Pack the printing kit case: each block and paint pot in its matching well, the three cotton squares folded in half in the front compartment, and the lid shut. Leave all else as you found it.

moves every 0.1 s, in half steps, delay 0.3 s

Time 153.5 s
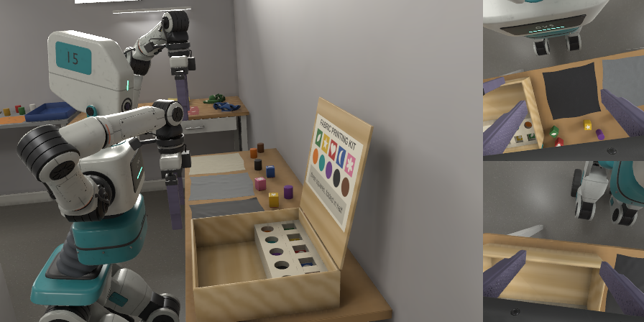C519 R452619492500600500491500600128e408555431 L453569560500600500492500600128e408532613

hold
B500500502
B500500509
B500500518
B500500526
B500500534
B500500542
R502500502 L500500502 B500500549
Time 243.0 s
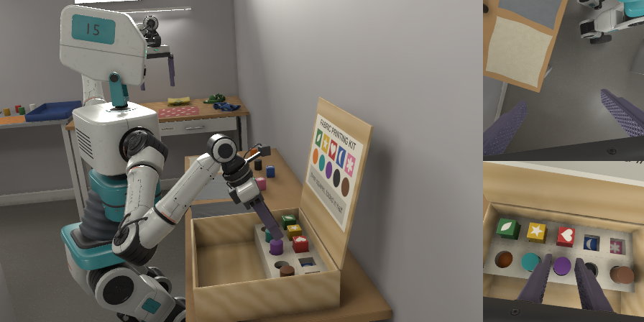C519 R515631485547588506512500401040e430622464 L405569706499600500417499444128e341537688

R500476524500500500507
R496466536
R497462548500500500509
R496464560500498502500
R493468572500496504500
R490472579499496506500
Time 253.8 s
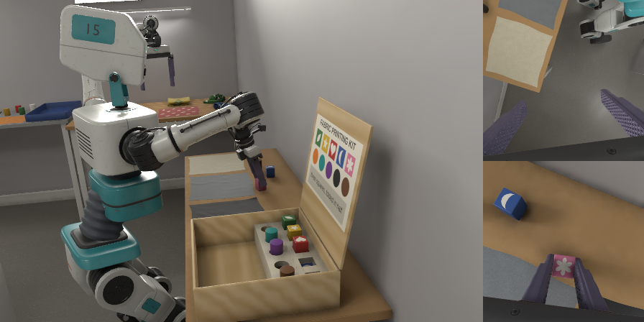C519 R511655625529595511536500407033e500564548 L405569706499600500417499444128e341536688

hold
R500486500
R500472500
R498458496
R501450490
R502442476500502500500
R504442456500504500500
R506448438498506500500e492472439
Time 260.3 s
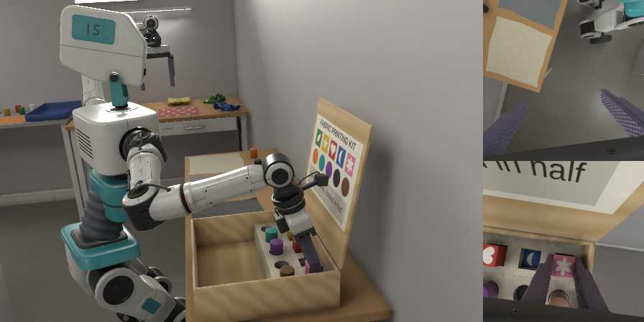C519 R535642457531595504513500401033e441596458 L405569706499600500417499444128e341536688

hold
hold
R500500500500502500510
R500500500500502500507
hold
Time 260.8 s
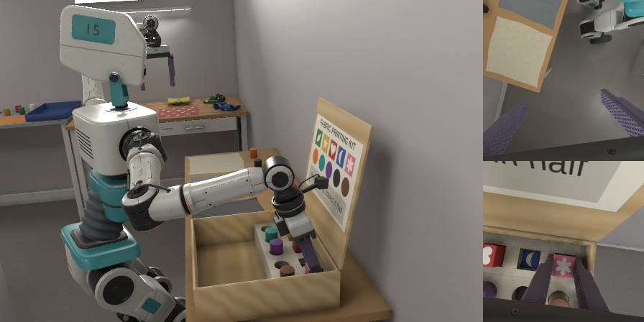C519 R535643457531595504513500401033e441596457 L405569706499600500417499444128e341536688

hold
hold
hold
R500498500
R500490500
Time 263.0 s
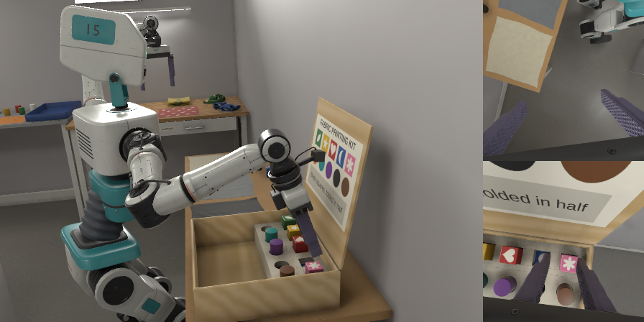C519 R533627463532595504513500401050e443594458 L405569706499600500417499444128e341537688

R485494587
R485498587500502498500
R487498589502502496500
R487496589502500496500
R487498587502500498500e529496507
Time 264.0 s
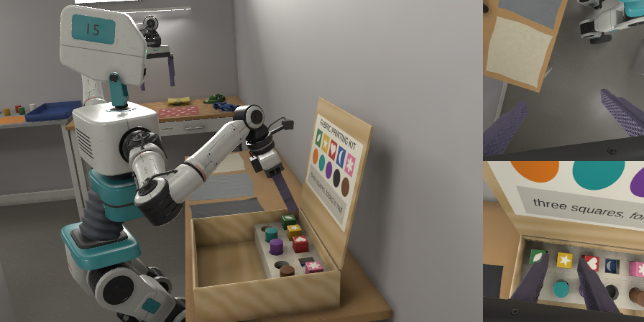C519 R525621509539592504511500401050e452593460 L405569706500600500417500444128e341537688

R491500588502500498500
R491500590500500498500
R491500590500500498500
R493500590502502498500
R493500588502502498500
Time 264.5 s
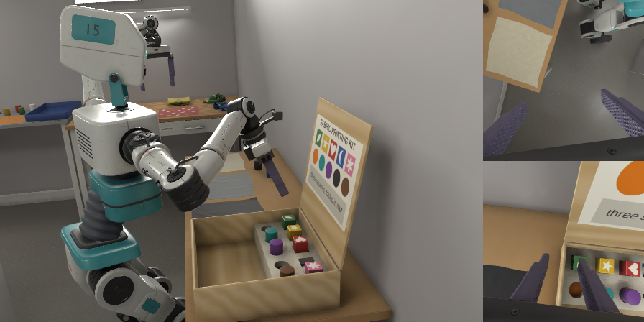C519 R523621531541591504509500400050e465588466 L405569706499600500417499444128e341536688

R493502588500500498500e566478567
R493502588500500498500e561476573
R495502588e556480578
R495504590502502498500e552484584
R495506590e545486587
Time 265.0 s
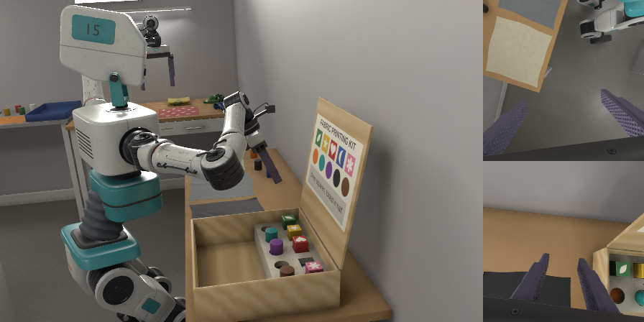C519 R520621558543590503508499400050e488582486 L405569706499600500417500444128e341536688

R495506588e537486588
R495506588500500498500e531486588
R497506588
R497506588502502498500
R495508588502502498500
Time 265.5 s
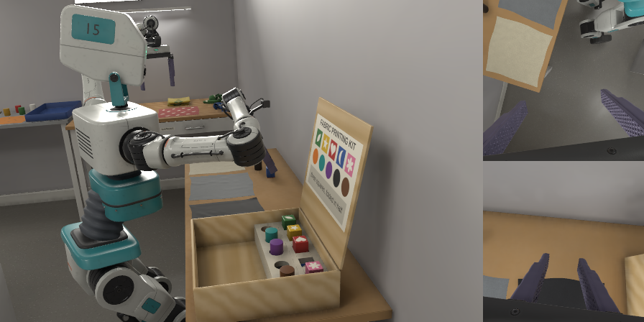C519 R519623580544590503507500400050e499578506 L405569706499600500417500444128e341536688

R497510588
R497510588500500498500
R497510588
R497510588502500498500
R497510588502500496500
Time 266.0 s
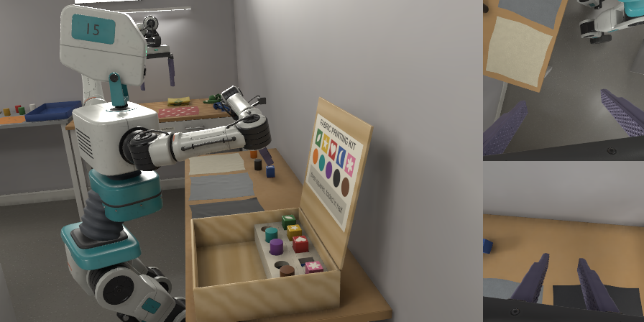C519 R518625605545589502505500400050e504576531 L405569706499600500417500444128e341536688

R497512588
R497514588
R497514586502500498500
R497518586
R499522584
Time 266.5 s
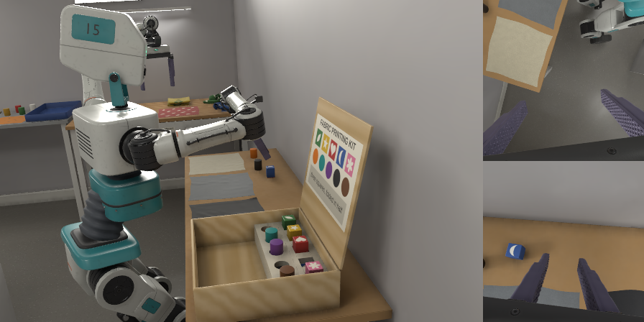C519 R517628632546589501504499400050e499577560 L405569706499600500417500444128e341536688

R502536575
R508550561
R514564536
R517570512
R518566502
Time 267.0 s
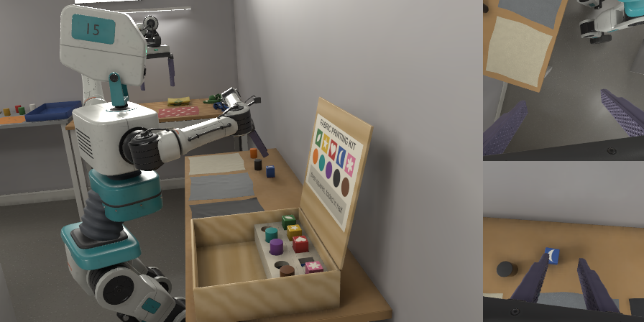C519 R517634652547588501504500400050e491580577 L405569706499600500417500444128e341536688

R516554500
R510540499500500500500
R506528499
R504514500
hold
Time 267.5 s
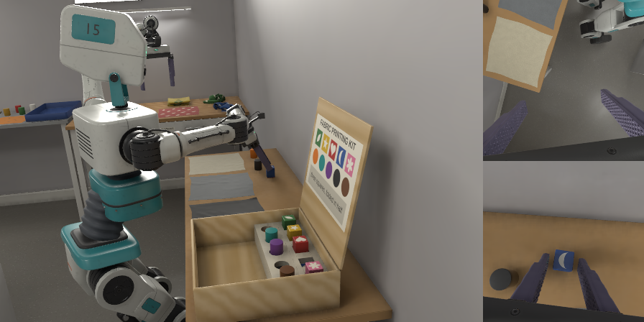C519 R521653657547588502504500400050e489590581 L405569706500600500417500444128e341536688

hold
R500500500500500500494
hold
hold
R498500500500500500494
R498500500500500500494
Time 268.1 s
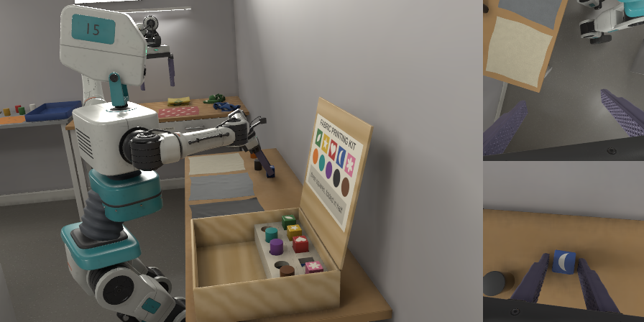C519 R522655657547588502504500400050e489591581 L405569706500600500417499444128e341536688

R500500500500500500494
R502500500500500500494
R500500500500500500494
hold
hold
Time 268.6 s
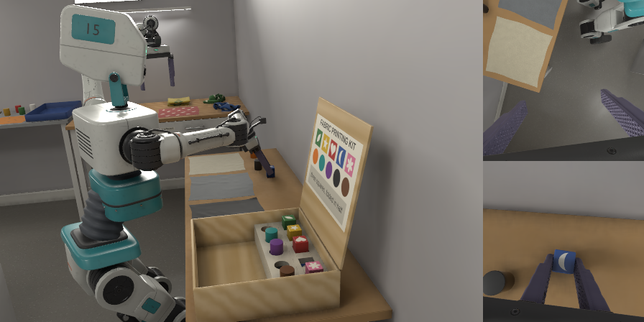C519 R522655657547588502504500400035e489591581 L405569706499600500417499444128e341536688

R500500500500500500494
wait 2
R500486500
R500470498
R499456494
R497446488
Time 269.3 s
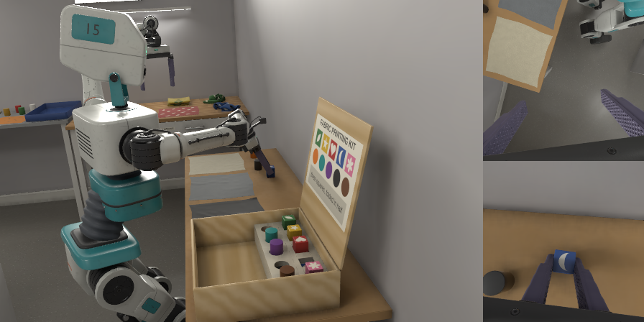C519 R522654657547588502504500400033e489590581 L405569706499600500417499444128e341536688

R497442472
R497444451500498500500
R497450433
R498458423
R498466419498500502500e530474425
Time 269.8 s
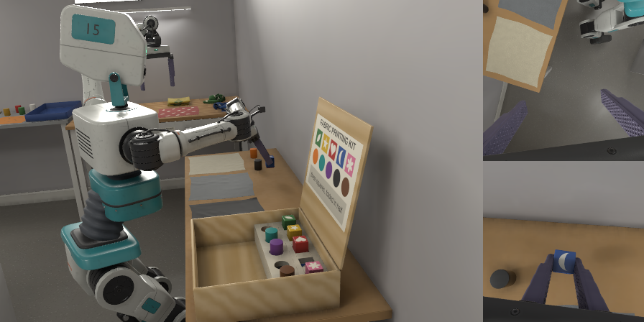C519 R521640651547588503505500400033e493583574 L405569706500600500417499444128e341536688

R497472415
R499476413
R501480412498500500500
R499482411
R499484411500498502500
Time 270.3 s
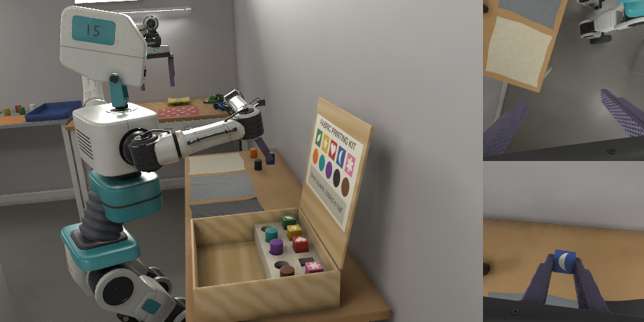C519 R520631628547588503506501400033e502577552 L405569706499600500417499444128e341537688

R501486412
R503486412
R503488412
R501490412
R501490412498500500500
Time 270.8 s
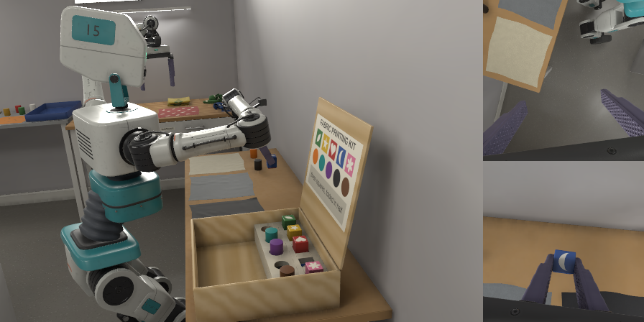C519 R520626604547588504507501400033e504577528 L405569706499600500417499444128e341537688

R503490412
R505492412
R505492412498498502500e463504408
R505494412
R505496412
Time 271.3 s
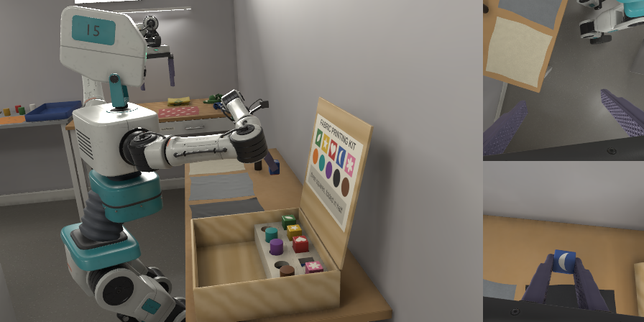C519 R521623579547588504508501400033e498579504 L405569706500600500417499444128e341537688

R507498412500500500500
R509496410
R509496410
R509498412
R509498412498498500500
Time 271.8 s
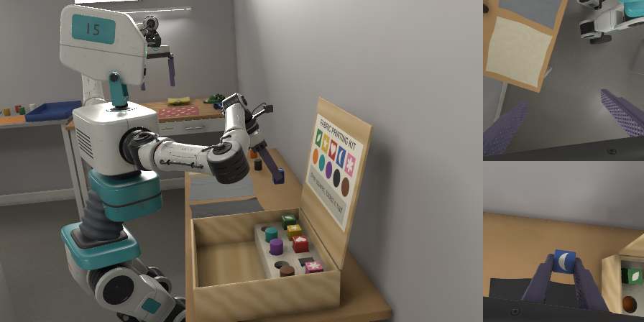C519 R523622555547588505509500400033e483583480 L405569706500600500417499444128e341536688

R509498412
R509498412
R511498411500500500500e431528467
R511498411
R511498413
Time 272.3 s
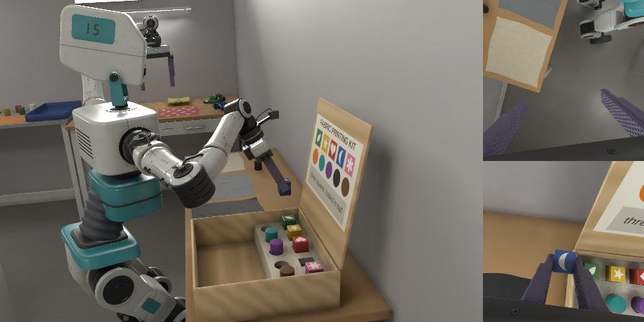C519 R525621530547588505510500401033e462589464 L405569706500600500417499444128e341536688

R511498413
R511498413498498500500
R509500412e457520492
R509500410e462520494
R511500411500500500500e466512495
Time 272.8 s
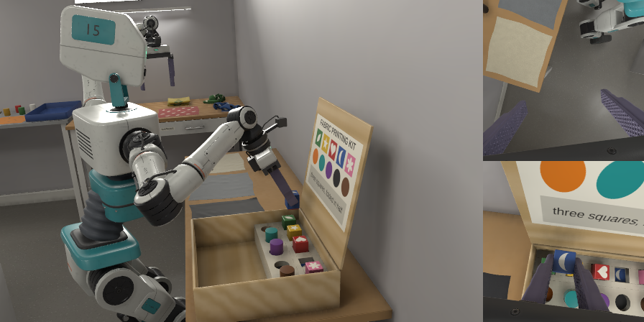C519 R528621506547588505511500401033e445595458 L405569706499600500417499444128e341537688

R511500413e476510498
R511510415
R510524421
R508542439
R506554462
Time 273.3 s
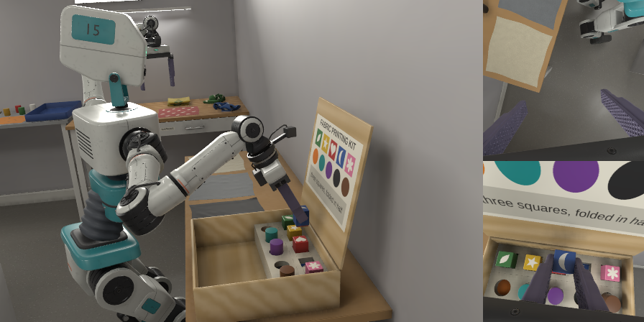C519 R530621483546588506512501401033e438598457 L405569706500600500417499444128e341537688

R504554482e480514500
R500546496e488518503
R500534500e490508501
R500522502e490500499
R498512502e494502499
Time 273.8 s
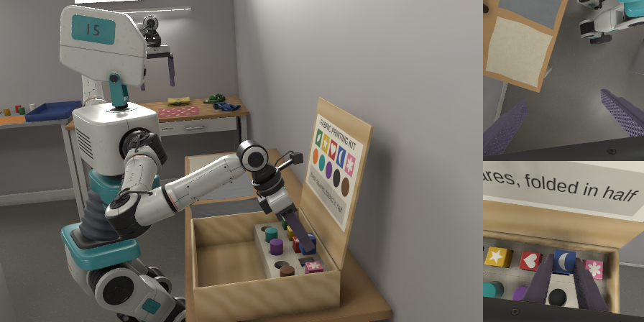C519 R532635471547588505512500401033e431602457 L405569706499600500417499444128e341536688

Re500506502
R500500500
hold
hold
R500502498
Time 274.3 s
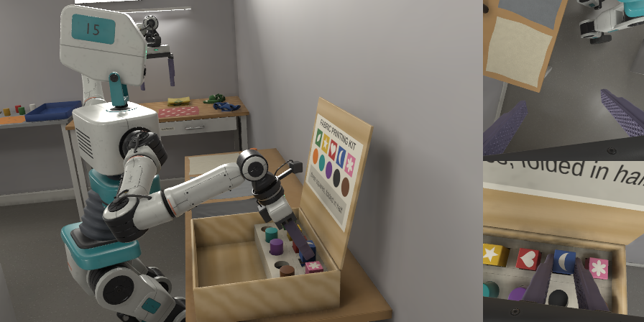C519 R532638472547588506512500401033e430602457 L405569706499600500417499444128e341536688

R500504498
R500508500
R500510500
R500510500
R500510500
R500510500
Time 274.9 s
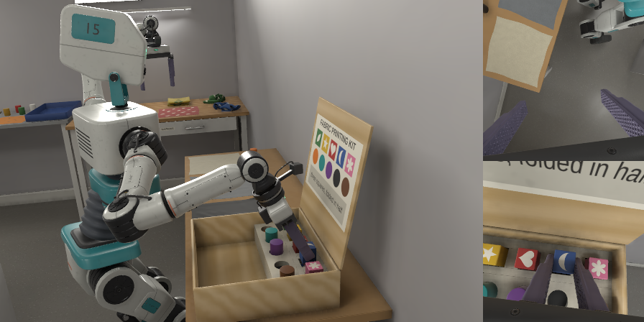C519 R532639472547588506512500401033e430603457 L405569706499600500417499444128e341536688

R500510500
R498510500
R500510500
hold
hold
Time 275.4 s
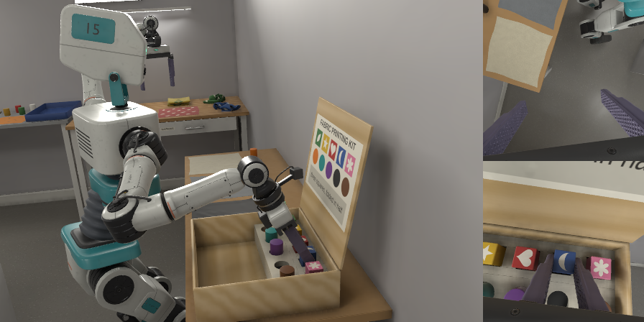C519 R532642471547588506512500401033e429603457 L405569706500600500417499444128e341536688

R500500500500500500510
R500500500500500500507
hold
hold
hold
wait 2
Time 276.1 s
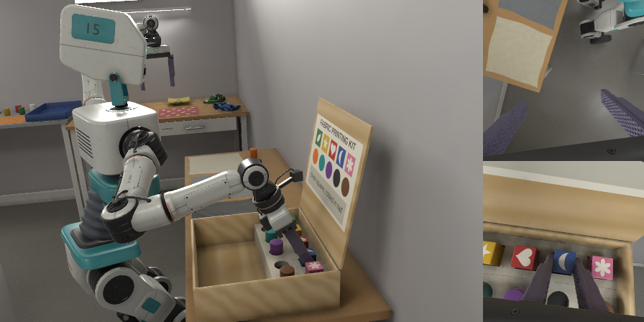C519 R532643471547588506512500401038e429603457 L405569706499600500417499444128e341536688

R500492500
R500482500
R500472500
R500466500
R500460500
R500460500e514498499
